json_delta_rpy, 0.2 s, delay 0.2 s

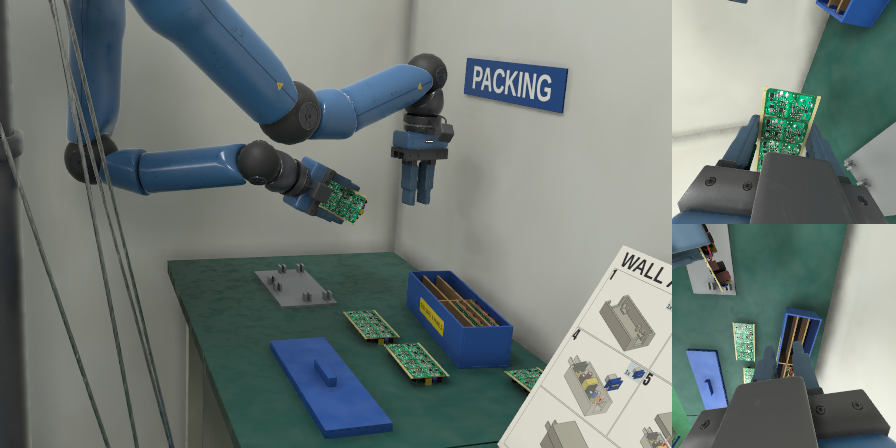R 614 36 217, 0 0 -100, 97 25 0, 24. L 513 155 184, 84 35 -41, -43 -3 -90, 60. Base. Camera 16 -1283 511, 31 92 -24, 95 -31 5

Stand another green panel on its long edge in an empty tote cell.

{"right": {"position": {"x": -1.2, "y": 19.8, "z": 9.8}, "rotation": {"roll": 0.5, "pitch": -0.2, "yaw": 1.6}}, "left": {"position": {"x": 25.8, "y": -3.7, "z": 2.7}, "rotation": {"roll": 0.3, "pitch": -8.0, "yaw": -0.7}, "grip": 0.60}}
